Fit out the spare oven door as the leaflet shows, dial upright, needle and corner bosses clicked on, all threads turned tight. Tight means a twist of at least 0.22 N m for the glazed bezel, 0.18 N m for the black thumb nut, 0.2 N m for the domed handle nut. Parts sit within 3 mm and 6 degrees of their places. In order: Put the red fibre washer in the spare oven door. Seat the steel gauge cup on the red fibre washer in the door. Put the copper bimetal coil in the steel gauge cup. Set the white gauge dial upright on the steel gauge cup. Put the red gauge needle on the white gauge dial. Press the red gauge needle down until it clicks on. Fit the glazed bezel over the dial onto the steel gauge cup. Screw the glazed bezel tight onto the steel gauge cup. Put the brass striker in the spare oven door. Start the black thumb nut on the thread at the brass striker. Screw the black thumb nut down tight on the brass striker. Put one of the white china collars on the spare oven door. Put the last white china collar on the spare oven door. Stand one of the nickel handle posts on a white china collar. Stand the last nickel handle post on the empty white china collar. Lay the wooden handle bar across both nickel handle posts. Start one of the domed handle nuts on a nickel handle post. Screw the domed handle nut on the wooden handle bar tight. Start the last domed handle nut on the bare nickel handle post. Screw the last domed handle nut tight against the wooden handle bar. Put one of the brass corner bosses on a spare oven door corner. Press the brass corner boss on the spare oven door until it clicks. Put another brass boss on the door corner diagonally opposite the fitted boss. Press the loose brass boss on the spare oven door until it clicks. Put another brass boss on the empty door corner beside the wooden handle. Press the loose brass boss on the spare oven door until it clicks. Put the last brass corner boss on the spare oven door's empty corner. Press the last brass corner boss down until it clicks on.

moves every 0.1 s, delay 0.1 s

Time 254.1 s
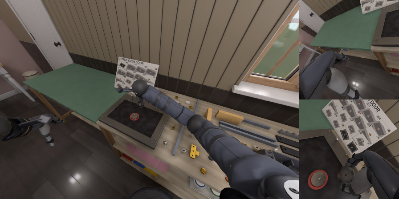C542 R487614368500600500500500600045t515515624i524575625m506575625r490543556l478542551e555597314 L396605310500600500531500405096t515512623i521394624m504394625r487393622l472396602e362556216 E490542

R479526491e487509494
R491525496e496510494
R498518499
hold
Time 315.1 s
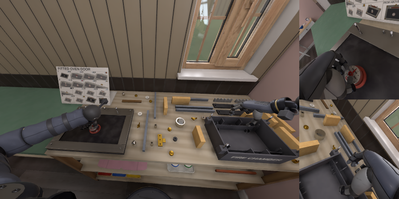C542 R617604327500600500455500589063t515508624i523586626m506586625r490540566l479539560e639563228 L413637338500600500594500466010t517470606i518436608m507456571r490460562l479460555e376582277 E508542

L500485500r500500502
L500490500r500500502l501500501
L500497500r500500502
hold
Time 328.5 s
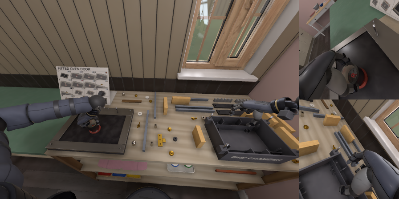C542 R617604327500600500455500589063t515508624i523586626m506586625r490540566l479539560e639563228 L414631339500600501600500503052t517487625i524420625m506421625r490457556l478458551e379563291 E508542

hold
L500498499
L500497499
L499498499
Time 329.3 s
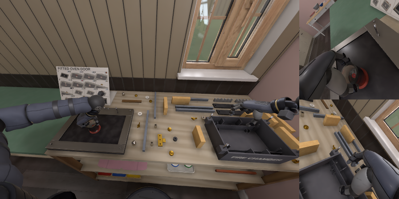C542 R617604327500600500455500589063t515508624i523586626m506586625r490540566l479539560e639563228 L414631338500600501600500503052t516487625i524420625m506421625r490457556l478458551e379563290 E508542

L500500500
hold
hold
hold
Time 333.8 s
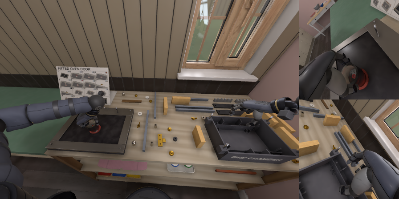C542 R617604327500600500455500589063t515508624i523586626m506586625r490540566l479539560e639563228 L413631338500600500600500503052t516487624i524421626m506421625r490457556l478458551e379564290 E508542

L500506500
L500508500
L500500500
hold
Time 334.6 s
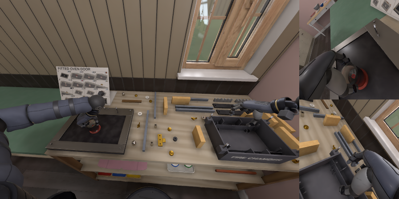C542 R617604327500600500455500589063t515508624i523586626m506586625r490540566l479539560e639563228 L413631339500600500600500503052t515487624i524421626m506421625r490457556l478458551e379564290 E508542

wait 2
L500501501
hold
L499501500
L499501499
L500500498
hold
L501501499
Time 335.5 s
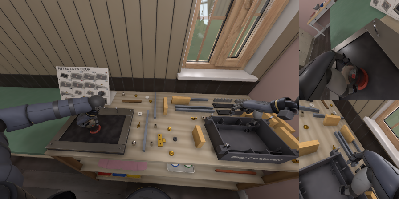C542 R617604327500600500455500589063t515508624i523586626m506586625r490540566l479539560e639563228 L413631338500600500600500503052t515487624i524421626m506421625r490457556l478458551e379564290 E508542

hold
L502501500
L501500502
hold
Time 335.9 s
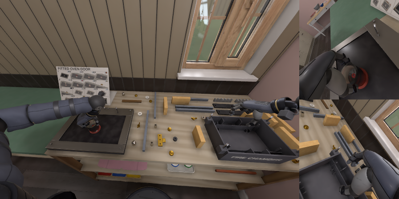C542 R617604327500600500455500589063t515508624i523586626m506586625r490540566l479539560e639563228 L414631338500600500600500503052t515487624i524421626m506421625r490457556l478458551e379564291 E508542

hold
hold
L500500500
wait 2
L499500501
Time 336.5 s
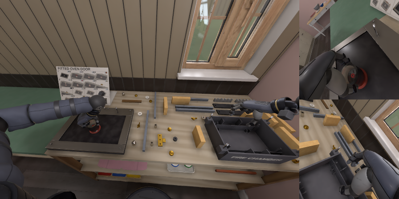C542 R617604327500600500455500589063t515508624i523586626m506586625r490540566l479539560e639563228 L414631339500600500600500503052t515487624i524421626m506421625r490457556l478458551e379564291 E508542

L498500501
L497501500
hold
L498500498
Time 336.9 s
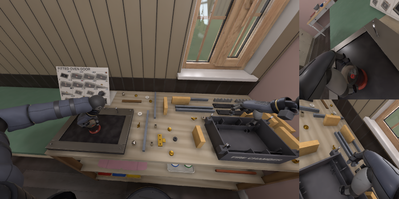C542 R617604327500600500455500589063t515508624i523586626m506586625r490540566l479539560e639563228 L413632339500600500600500503052t515488624i524421626m506421625r490457556l478458551e379564291 E508542

L498500497t504464491i498518497
L499501497
hold
L501500498
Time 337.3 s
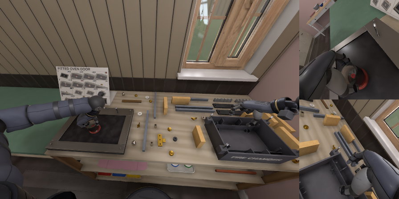C542 R617604327500600500455500589063t515508624i523586626m506586625r490540566l479539560e639563228 L413632338500600500600500503052t516488624i524421626m506421625r490457556l478458551e379564290 E508542

L502500499
L502501500
L502501501
L501500501
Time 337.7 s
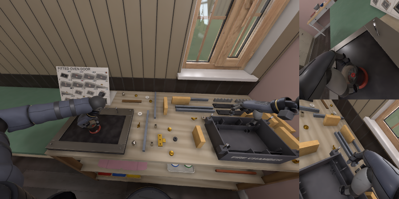C542 R617604327500600500455500589063t515508624i523586626m506586625r490540566l479539560e639563228 L414632338500600500600500503052t516488624i524421626m506421625r490457556l478458551e379564290 E508542

L501500502
L500500503
L499500502
L499500501
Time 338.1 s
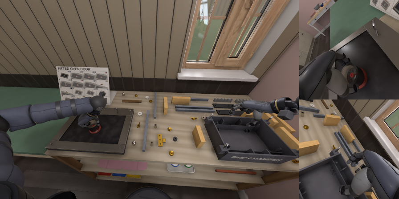C542 R617604327500600500455500589063t515508624i523586626m506586625r490540566l479539560e639563228 L414633339500600500600500503052t516488624i524421626m506421625r490457556l478458551e380565291 E508542

Lt501464491
hold
hold
L500501500
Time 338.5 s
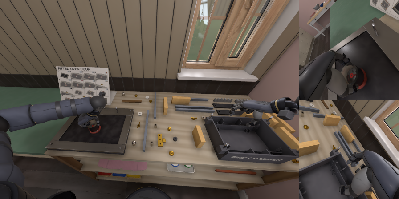C542 R617604327500600500455500589063t515508624i523586626m506586625r490540566l479539560e639563228 L414633339500600500600500503052t515488624i524421626m506421625r490457556l478458551e380565291 E508542

L499503498
L499504498
L499505498
L500505499
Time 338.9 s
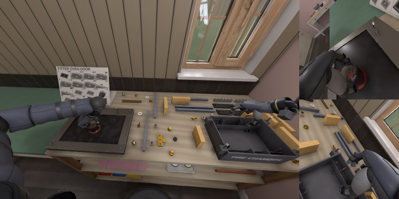C542 R617604327500600500455500589063t515508624i523586626m506586625r490540566l479539560e639563228 L413634339500600500600500503052t515488624i524421626m506421625r490457556l478458551e380565291 E508542

L500503500
hold
hold
L499501500500521499500
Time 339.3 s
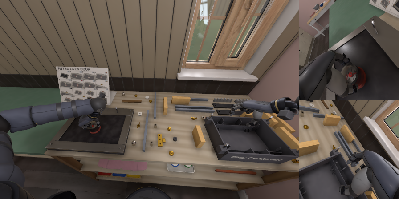C542 R617604327500600500455500589063t515508624i523586626m506586625r490540566l479539560e639563228 L413635339499600500600500503052t515488624i524421626m506421625r490457556l478458551e380565291 E508542

L499501501500543499500
L499501500500551500500
L499501500500552500500
L499501501500552500500
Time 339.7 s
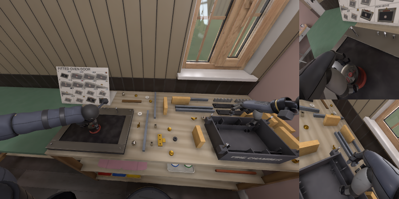C542 R617604327500600500455500589063t515508624i523586626m506586625r490540566l479539560e639563228 L414635339500600500585500448052t515488624i524421626m506421625r490457556l478458551e374564283 E508542

L499500501500553500500
L499500501500553500500
L499500501500551500500
L500500501500545499500
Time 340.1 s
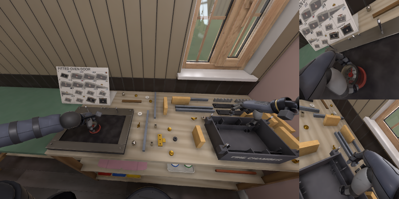C542 R617604327500600500455500589063t515508624i523586626m506586625r490540566l479539560e639563228 L414635339499600499525500403052t516488624i524421626m506421625r490457556l478458551e366559264 E508542

L500500501500538499500
L500500501500534499500
L500500501500532499500
L500500501500530500500
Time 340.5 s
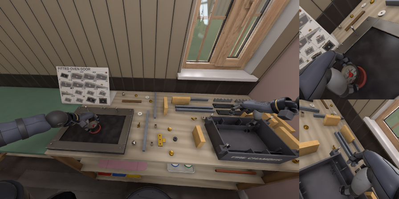C542 R617604327500600500455500589063t515508624i523586626m506586625r490540566l479539560e639563228 L414635339500600499470499405052t516488624i524421626m506421625r490457556l478458551e364556256 E508542

L500500501500529500500
L500500501500529500500
L500500501500531500500
L500500501500532500500
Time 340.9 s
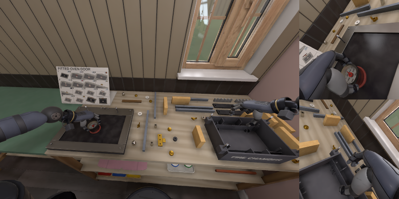C542 R617604327500600500455500589063t515508624i523586626m506586625r490540566l479539560e639563228 L414635339499600500433500426052t516488624i524421626m506421625r490457556l478458551e364556256 E508542

L500500501500535499500
L501500501499542500500
Re501500500 L501500501499548500500e510506536
L501499500500551500500
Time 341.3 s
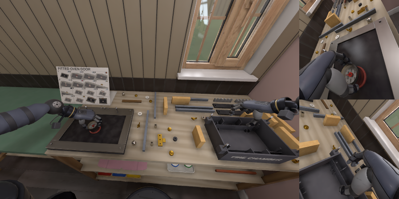C542 R617604327500600500455500589063t515508624i523586626m506586625r490540566l479539560e639563228 L414635339500600500404500474052t516488624i524421626m506421625r490457556l478458551e366559264 E508542

L501499500500553500500
L501499500499553500500
L501499500499552501500
L501499500500552501500e522502537
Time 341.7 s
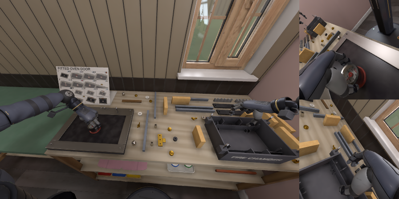C542 R617604327500600500455500589063t515508624i523586626m506586625r490540566l479539560e639563228 L414635338501600500412500548052t516488624i524421626m506421625r490457556l478458551e373562280 E508542

L501499500500553501500
L501499499500553501500
L501498500500547501500t500464491
L501498500499529501500e510497512
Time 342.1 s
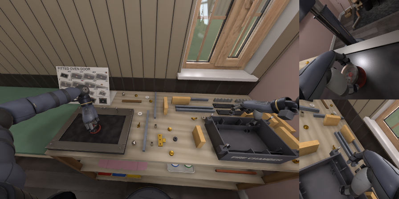C542 R617604327500600500455500589063t515508624i523586626m506586625r490540566l479539560e639563228 L414635338501600501461499592052t516488624i524421626m506421625r490457556l478458551e381563294 E508542

hold
hold
Lt499465492i498517497m500515496
Lt499483498i499508499m500508498
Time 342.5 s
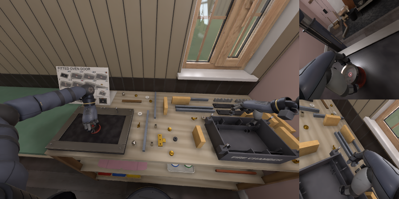C542 R617604327500600500455500589063t515508624i523586626m506586625r490540566l479539560e639563228 L414635338500600500485500599052t516488624i524421626m506421625r490457556l478458551e384562297 E508542

Lt501500500i500499500m500500501
L501499500t500501500i500498500m500498500
Lt500502500i500497500m500497500
Lt500503500i500497500m500496500
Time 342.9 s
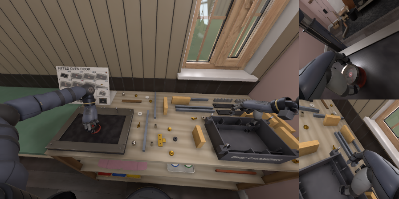C542 R617604327500600500455500589063t515508624i523586626m506586625r490540566l479539560e639563228 L414635338500600500485500599056t516490624i524419626m506419626r490457556l478458551e384562297 E508542

Lt499508500i500492500m500492500r500502502l500501502
Lt499506500i500494500m500494500r500501504l501502503
Lt499502500r500503505l501502505
Lr500501506l500501503
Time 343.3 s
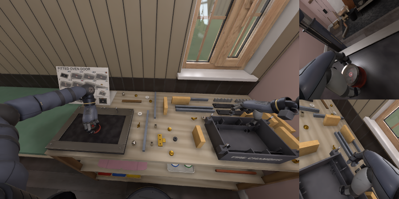C542 R617604327500600500455500589063t515508624i523586626m506586625r490540566l479539560e639563228 L414635338500600500485500599070t516497625i524412626m506412626r490459559l479460554e384562297 E508542

hold
L500500500500487500500t500499500r500499503l500500502
L500500500501466500500r500500502
L500500500501452500500r500500502
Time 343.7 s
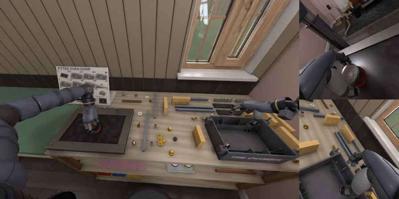C542 R617604327500600500455500589063t515508624i523586626m506586625r490540566l479539560e639563228 L414635338500600500472500596069t515496625i524412626m506412626r490459564l478461557e383563296 E508542

L500500500500447499500l500500502e480497473
L500499500500447499500
L501499500500447500500
L501499500500447500500t500499500l501500501
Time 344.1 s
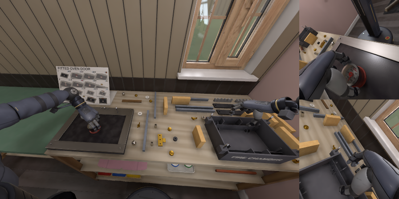C542 R617604327500600500455500589063t515508624i523586626m506586625r490540566l479539560e639563228 L414635338499600500413499549069t515496625i524412626m506412626r490459566l478461559e376562285 E508542

L500500501501447499500
L499500501501447499500
L500500500501448499500
L500499500501454500500
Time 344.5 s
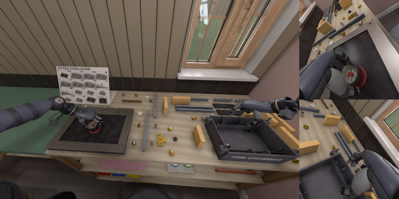C542 R617604327500600500455500589063t515508624i523586626m506586625r490540566l479539560e639563228 L414635339499600500404499473068t515495624i524412626m506412626r490459566l479461560e368559268 E508542

L500499500501462500500
L501500500501467500500
L501500500500469499500
L500500500500470499500
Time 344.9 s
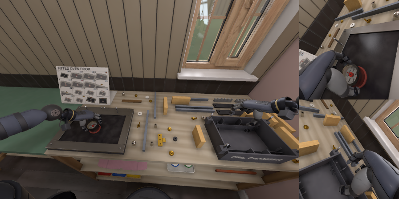C542 R617604327500600500455500589063t515508624i523586626m506586625r490540566l479539560e639563228 L414635339499600500428499430068t515495624i524412626m506412626r490459566l479461560e364557257 E508542

L500499500500471500500
L500500500500471500500
L499500501500470500500
L499500500500467500500
